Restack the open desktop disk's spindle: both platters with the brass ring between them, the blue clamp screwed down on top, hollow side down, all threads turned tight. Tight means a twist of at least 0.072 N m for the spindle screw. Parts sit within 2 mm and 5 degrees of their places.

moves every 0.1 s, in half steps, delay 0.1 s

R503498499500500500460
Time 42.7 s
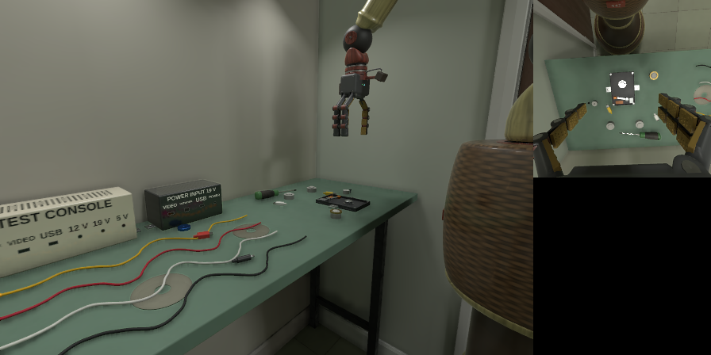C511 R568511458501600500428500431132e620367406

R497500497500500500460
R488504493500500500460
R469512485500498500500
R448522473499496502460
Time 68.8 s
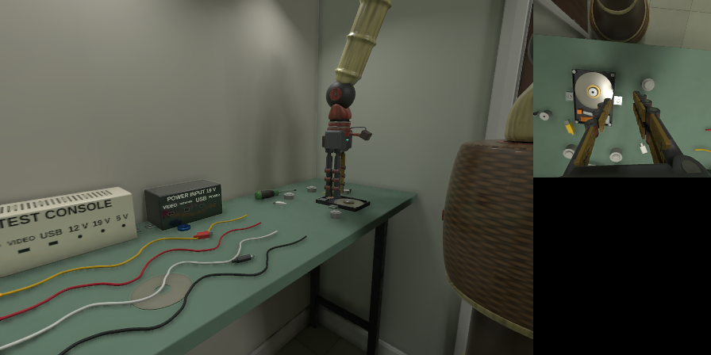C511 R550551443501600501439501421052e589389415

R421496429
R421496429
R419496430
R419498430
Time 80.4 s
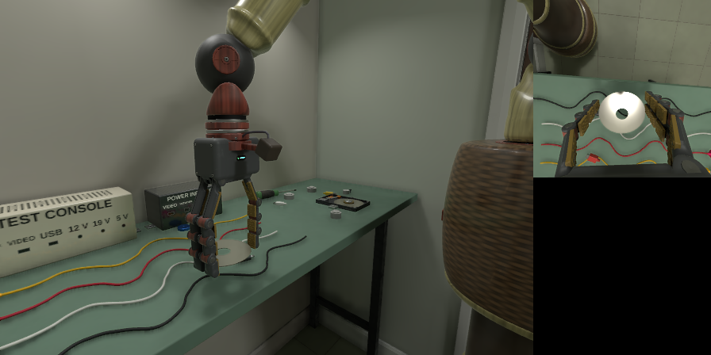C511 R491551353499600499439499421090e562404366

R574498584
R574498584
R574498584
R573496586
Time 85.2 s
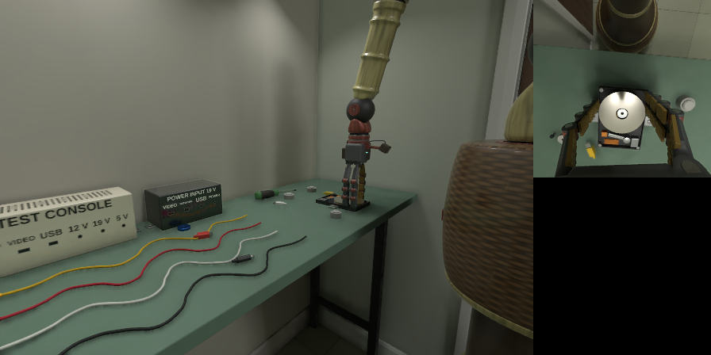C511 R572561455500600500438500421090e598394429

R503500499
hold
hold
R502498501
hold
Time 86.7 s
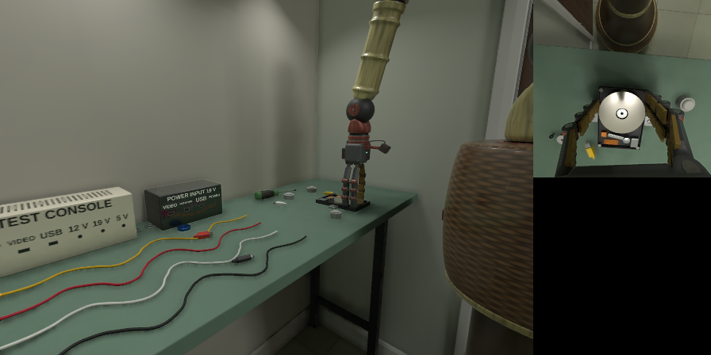C511 R572561455500600499439500421092e598394429

hold
R502496501
hold
R502490501
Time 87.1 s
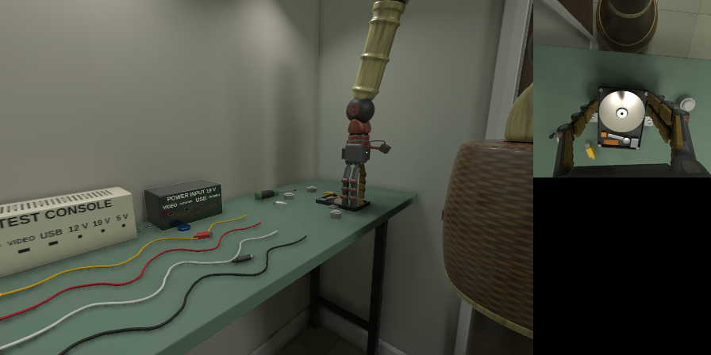C511 R572561455500600499439500421098e598394429

R504478499
R493464495
R476452491502502501460
R450456484502500501460
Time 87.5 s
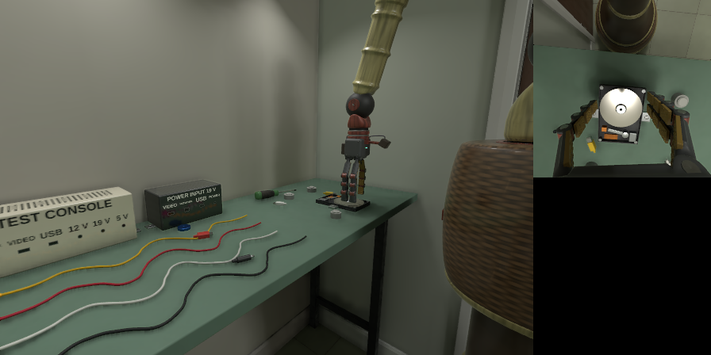C511 R569555454500600500438500421098e599389425

R424472475500498500460
R405486470
R395494467497498501460
R396496465497498501460
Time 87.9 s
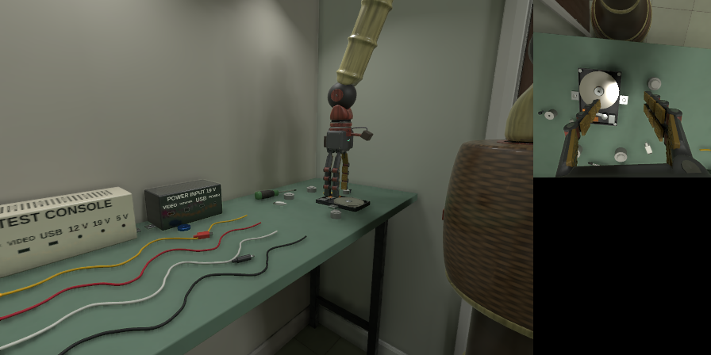C511 R550551448501600500439501421078e591390419

R396496465499498502465
R396496465
R396496465499498504500
R395498467
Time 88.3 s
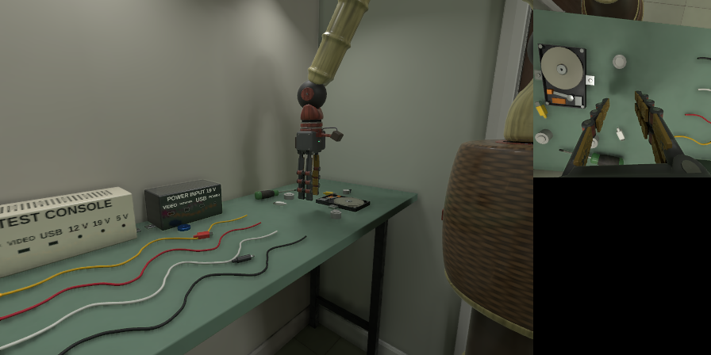C511 R528551440501600501440501420043e580394414

R395498467499498504500
R395496467499498502500
R395496467499496502500
R396496465
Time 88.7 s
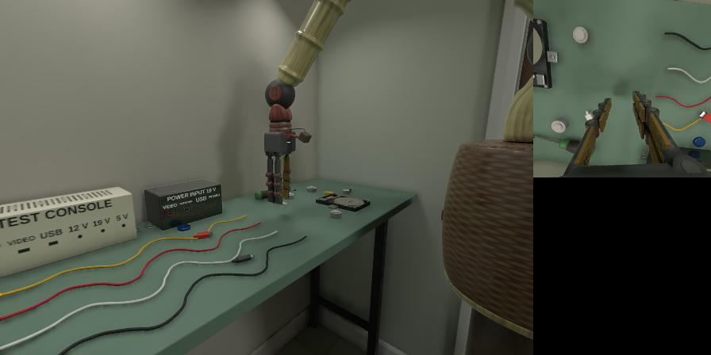C511 R505551432501600500442501419043e568401409

R398496465
R395496467499498502500
R397496467
R398496465499498502500
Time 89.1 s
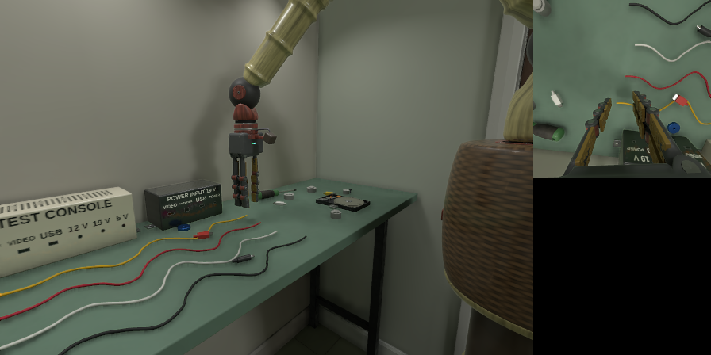C511 R482551425501600500443501418043e557411405

R396496465499498504500
R398498465499498504500
R401500469
R413506471499498502500
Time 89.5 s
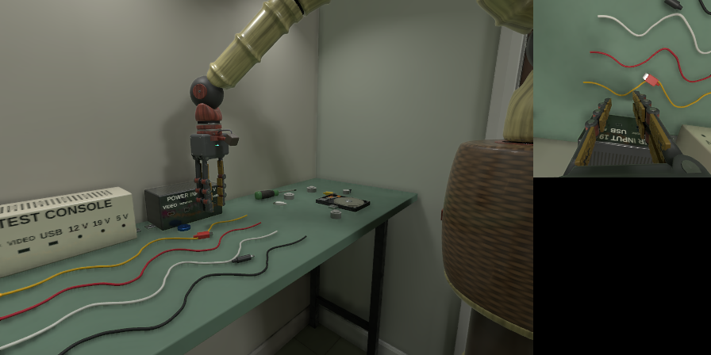C511 R459552417501600500444500417044e546425400

R426512475
R447516481
R469516491
R487514495
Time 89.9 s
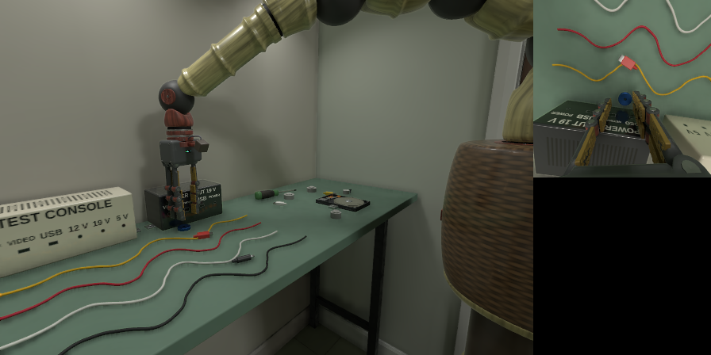C511 R446556413501600500444500417043e540439398

R496508499
R502502501
hold
R504498499
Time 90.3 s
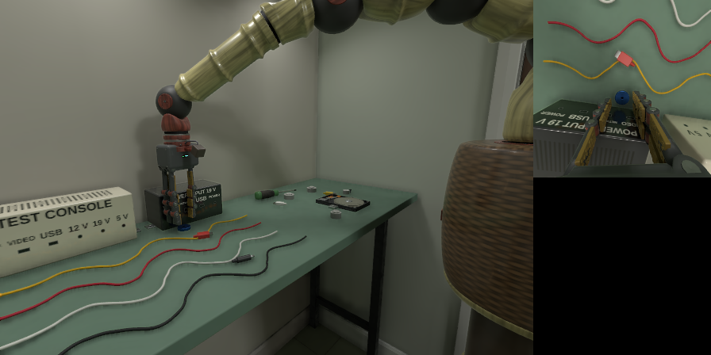C511 R445558413500600500444500417043e539441398

hold
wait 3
R506494500
hold
hold
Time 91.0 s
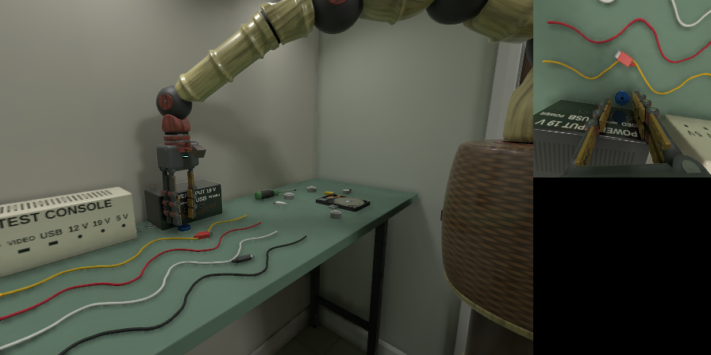C511 R446558413500600500444500417043e539440398

hold
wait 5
R504504499
R503512499
R503520499
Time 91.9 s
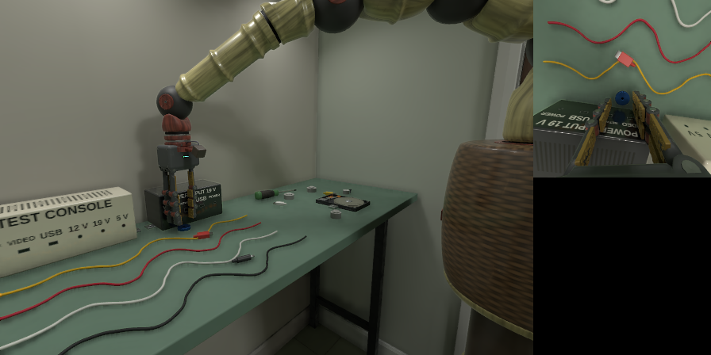C511 R446559413500600500444500417043e539442398

R503520499
R504514499
R503504499
hold
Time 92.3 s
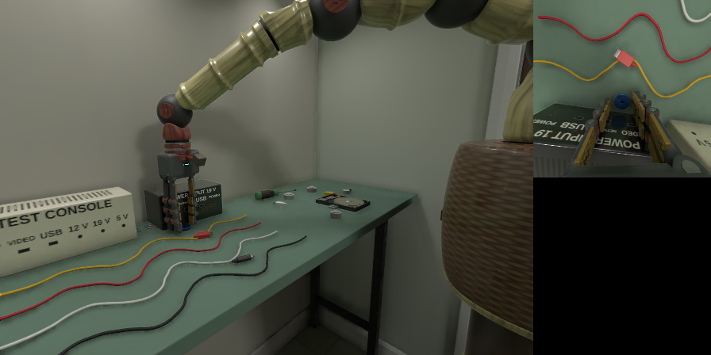C511 R445563413500600500444500417044e538444398

hold
R504496499502498501487
hold
hold
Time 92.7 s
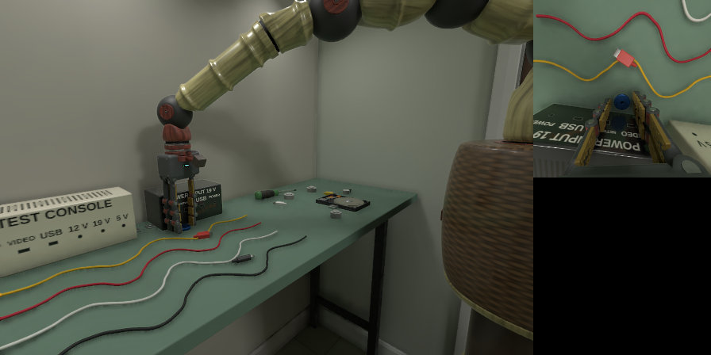C511 R445563413500600500445500416043e539444398

hold
hold
hold
hold
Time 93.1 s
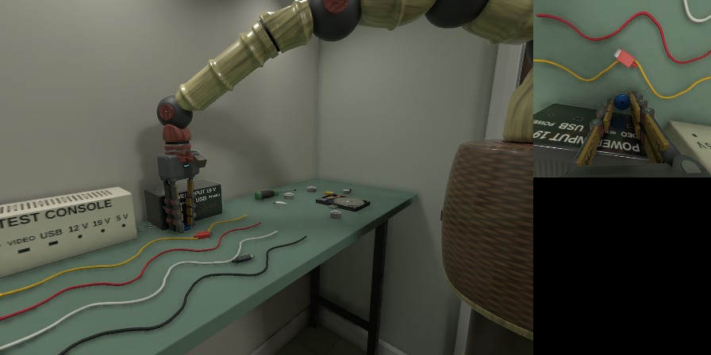C511 R445563413500600500445500416033e539444398

R504496499499500502497
hold
hold
R504482499
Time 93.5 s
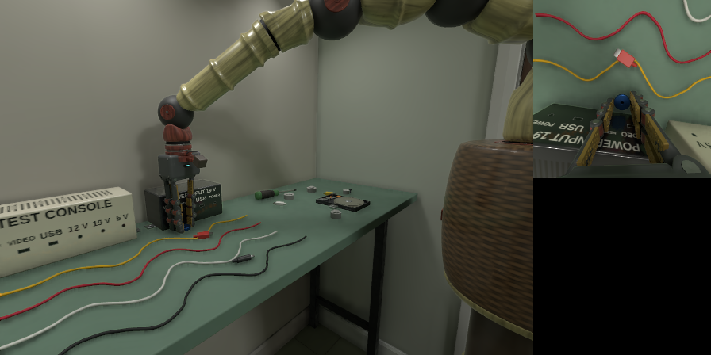C511 R445563413499600500445500416032e539444398

R506468502
R515450505
R533444510
R557450518
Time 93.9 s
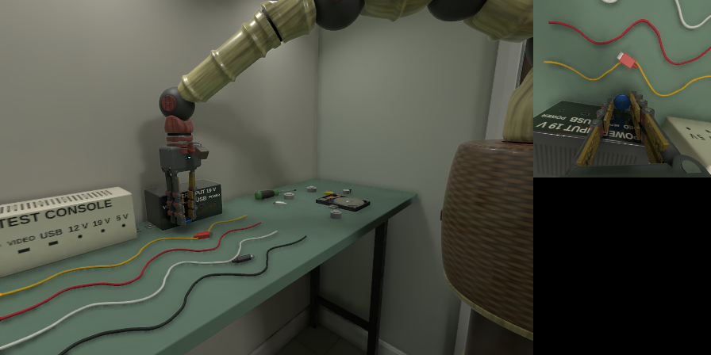C511 R448555414499600500445500416032e541435399

R582466527
R598484535
R602492537
R606496536
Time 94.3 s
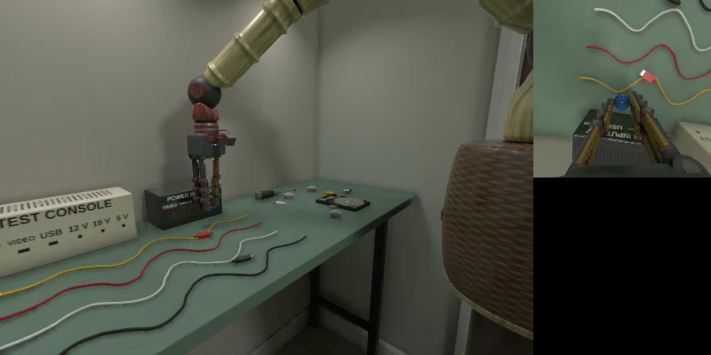C511 R467551421499600500445499416032e551418402

R606496536
R607496539
R608496537
R608496537
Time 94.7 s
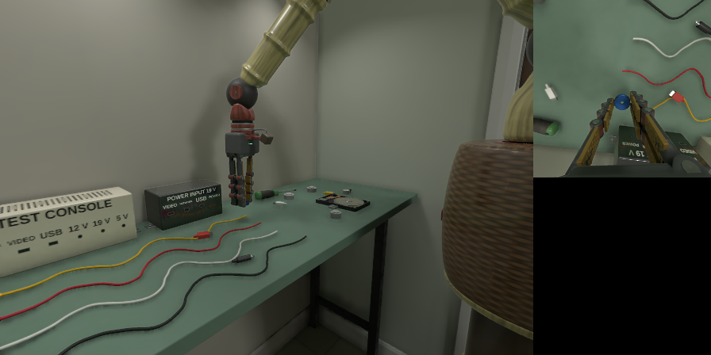C511 R490551429498600500445499416032e562407407

R607496539
R605496538
R606496536
R608498537
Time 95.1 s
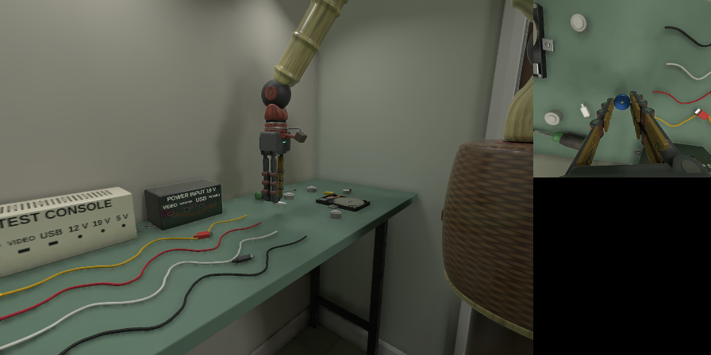C511 R512551437499600500445499416032e573399412

R607498539
R605496538501502496500
R606496536
R606498536501500498500
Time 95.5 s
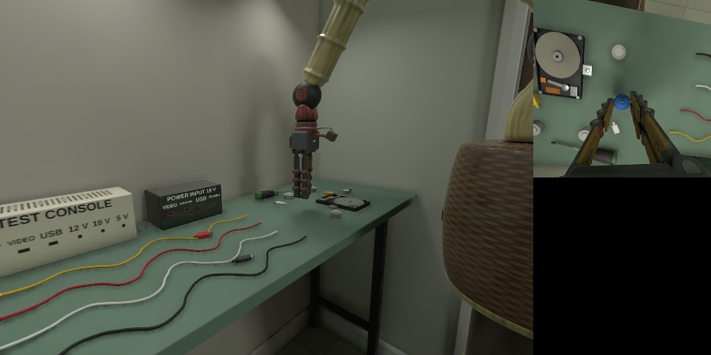C511 R534551446499600500445500417032e584393417

R608498537
R605498538
R600500536
R585508530
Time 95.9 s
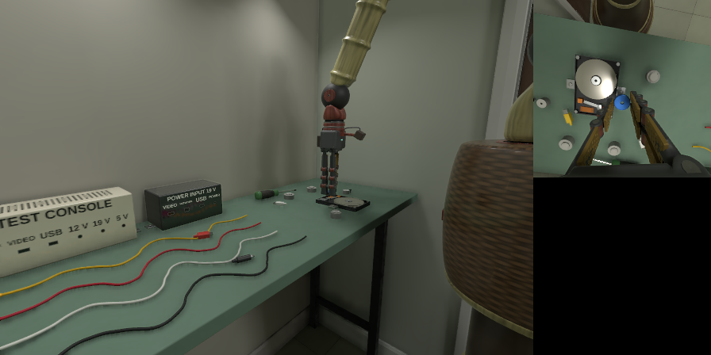C511 R556552454499600499445499417032e595389423

R570512525
R549514518
R532514512
R517512506
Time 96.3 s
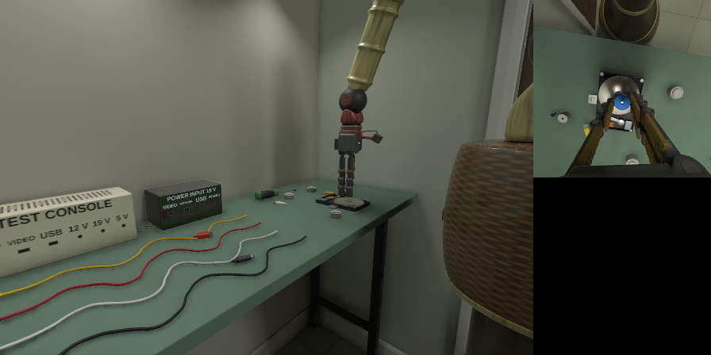C511 R567555458499600499445499417032e599390427

R506508502
hold
R503498499
hold
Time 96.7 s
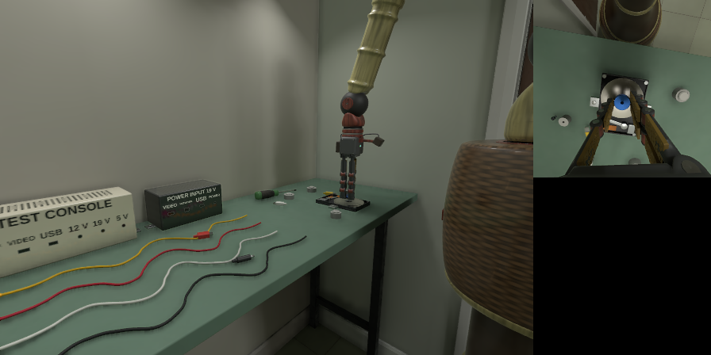C511 R568556458500600500445500417032e599391428

hold
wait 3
R500498500
hold
hold
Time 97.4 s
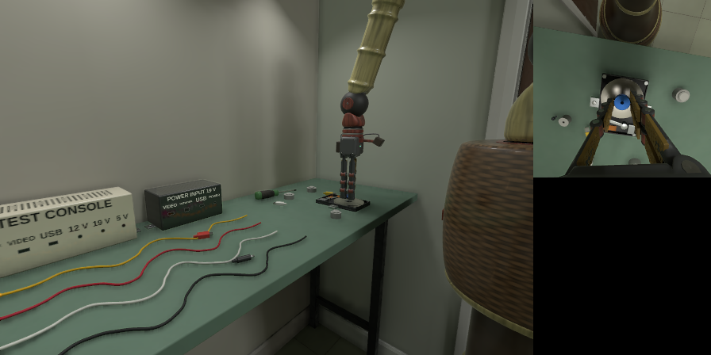C511 R568557458500600500445500417032e598392428

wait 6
R504504501
R504512501
R504514499
R503510499
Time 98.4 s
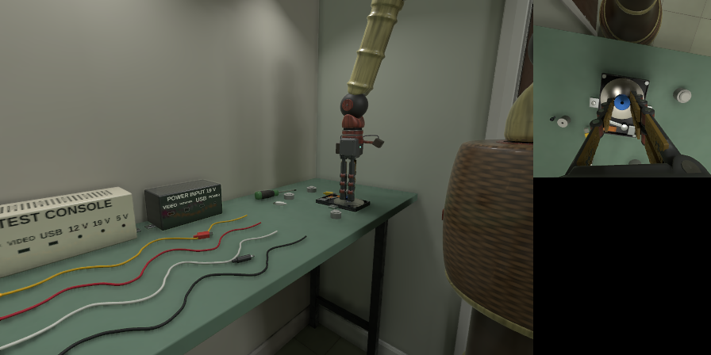C511 R568559458500600500445500417032e597393429

hold
hold
hold
R503498499500500500507
hold
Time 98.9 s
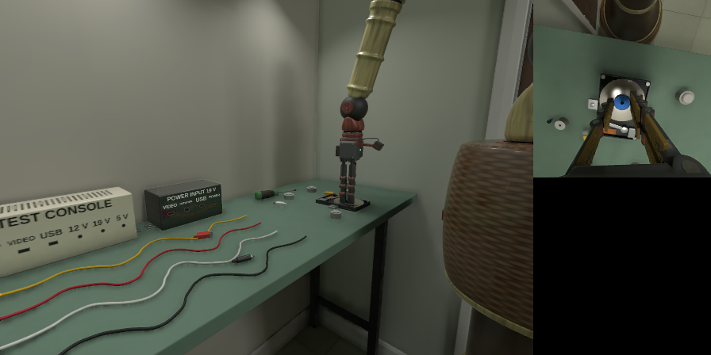C511 R568560458500600500445500417032e597394429

hold
hold
hold
hold
hold
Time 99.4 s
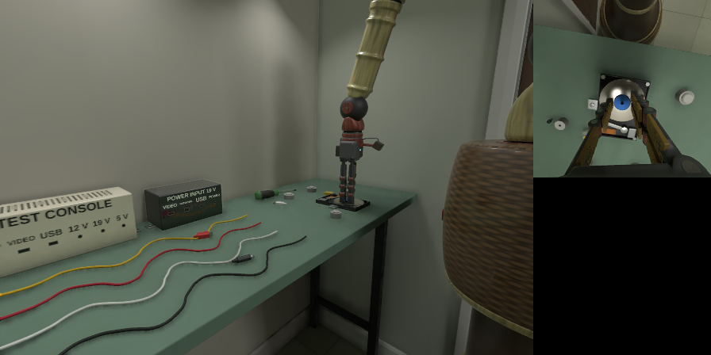C511 R568560458500600500445500417040e597394429

hold
R502492501
R504480501
R507468509502498501500
R513460524500496500500
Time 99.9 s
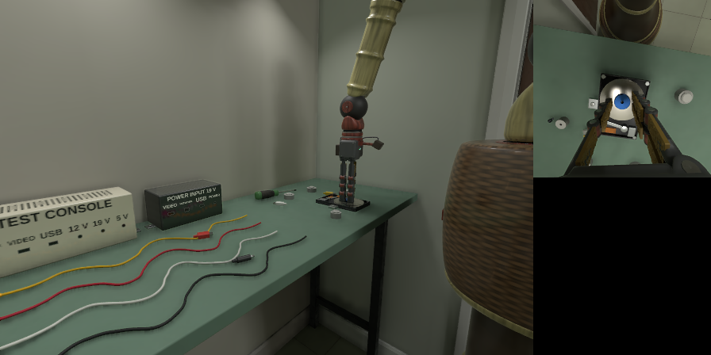C511 R568557458500600500445500417040e599391428

R516464540500476500490
R518476551500446500500
R523490555500424500500
R524494557501414498500
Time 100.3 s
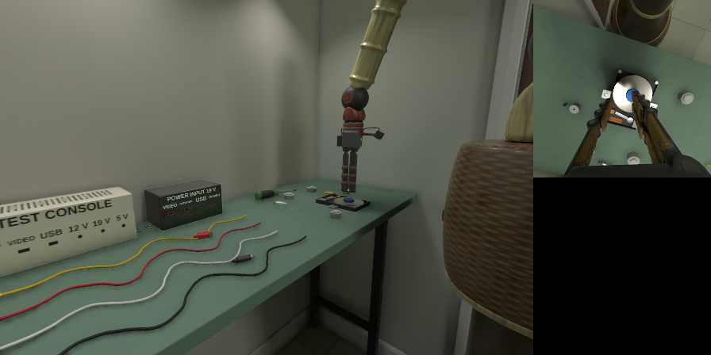C511 R571552467500600500469500405039e603390431

R525494560503410499500
R525496560503408499500
R525498560502410501500
R525498560502410501500
